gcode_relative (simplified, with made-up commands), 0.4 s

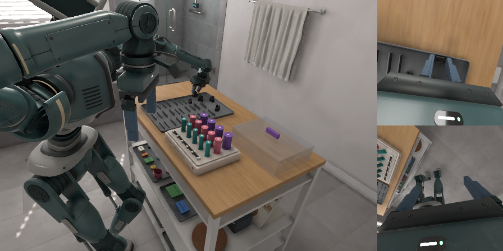R 349 -227 379, 0 0 -100, 0 -100 0, 110. L 346 711 46, -28 33 -90, 77 64 0, 28. Base. Camera 518 -667 662, -12 84 -53, 98 18 5

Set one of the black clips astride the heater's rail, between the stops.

T2 G91 G1 X0.0 Y-0.3 Z-2.7
